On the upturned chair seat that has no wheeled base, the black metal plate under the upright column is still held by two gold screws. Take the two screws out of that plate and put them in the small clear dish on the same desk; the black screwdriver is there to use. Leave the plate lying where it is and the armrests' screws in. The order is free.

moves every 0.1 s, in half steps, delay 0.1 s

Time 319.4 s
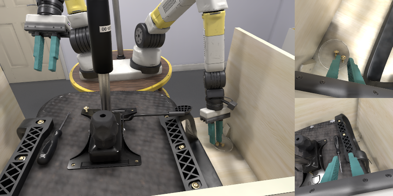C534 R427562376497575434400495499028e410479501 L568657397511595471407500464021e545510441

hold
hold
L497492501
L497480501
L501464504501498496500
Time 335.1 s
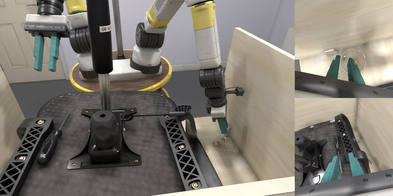C534 R427562376497575434400495499028e410479501 L578645404536593502467514407021e532505438

L489406513
L487398512
L489398513500500500500
L487400512
L485400512
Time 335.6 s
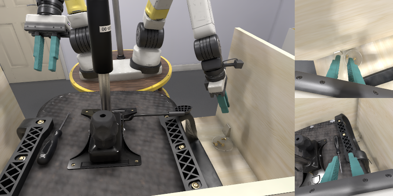C534 R427562376497575434400495499028e410479501 L575619407540592497463513408021e526490458

L484398509
L484400509
L484410509
L486424510
L489442507
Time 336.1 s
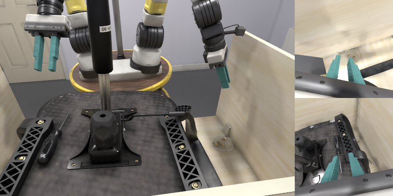C534 R427562376497575434400495499028e410479500 L571593409540592498463513408021e522482479

L494460506
L497480503
L499494502
hold
hold
hold
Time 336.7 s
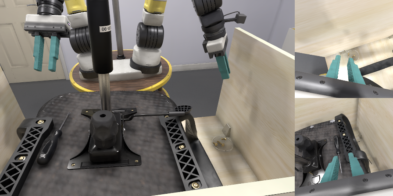C534 R427562376497575434400495499028e410479500 L570586410539592498463514408021e521480485

R499498502500500500540 L499498502500500500540
R499498502500500500540 L499498502500500500540
R499500502500500500540 L499500502500500500540
R499500504500500500540 L499500502500500500540
R499498504500500500540 L499498502500500500540
R499498502500500500540 L499498502500500500540
R499498502500500500540 L499498502500500500540
R499500502500500500540 L499500502500500500537
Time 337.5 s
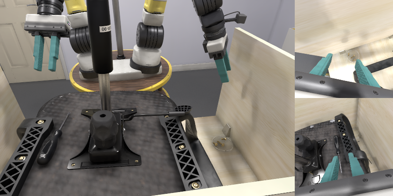C534 R427562376497575434400495499028e410479500 L570586410539592498463514408073e521480485

R499498502499500497540
R497498501499500497540
R497500503500500500540
R499500504500500500540
R499498502500500500525
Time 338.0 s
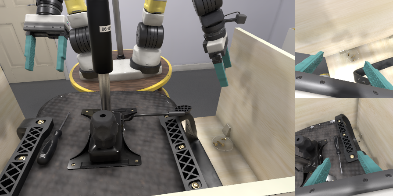C534 R427562376497575434400495499095e410479501 L570586410539592498463514408110e521480485

R499498502
hold
hold
hold
hold
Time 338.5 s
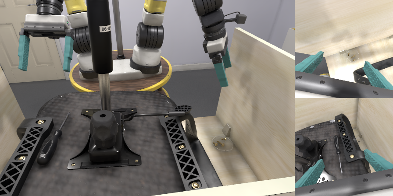C534 R427562375497575434400495499110e410479501 L570586410539592498463514408110e521480485

hold
hold
hold
hold
hold
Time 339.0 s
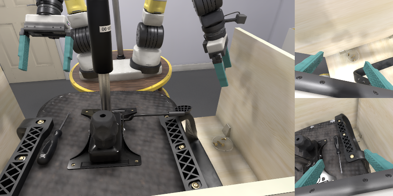C534 R427562375497575434400495499110e410479501 L570586410539592498463514408110e521480485

done
